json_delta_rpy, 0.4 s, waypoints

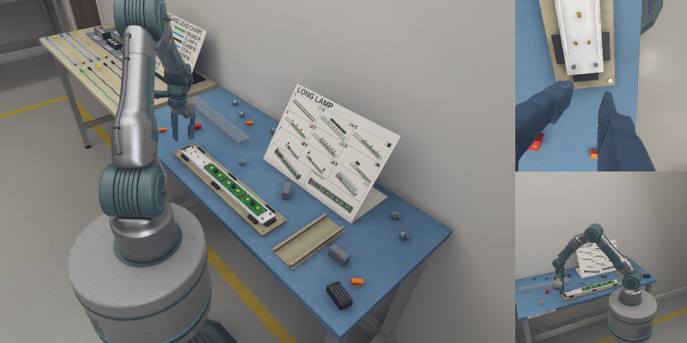R 380 400 66, -13 3 -99, -91 40 13, 39. Base. Camera -191 -643 853, 53 56 -64, 73 -68 1

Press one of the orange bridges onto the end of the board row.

{"arm": {"position": {"x": 3.7, "y": 148.0, "z": -21.8}, "rotation": {"roll": -0.2, "pitch": -1.4, "yaw": -7.3}}, "base": {"forward": 0.0, "left": -0.1, "turn_left": 0.0}}
